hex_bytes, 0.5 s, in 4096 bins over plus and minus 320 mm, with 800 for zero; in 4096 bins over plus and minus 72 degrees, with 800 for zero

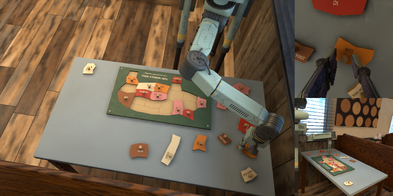R 461 1029 355, 0 100 0, 90 0 -43, 28. Base. Camera 1069, 0 86 51, 100 0 0

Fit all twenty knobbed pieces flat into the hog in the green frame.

801805821800800800CE5800800800
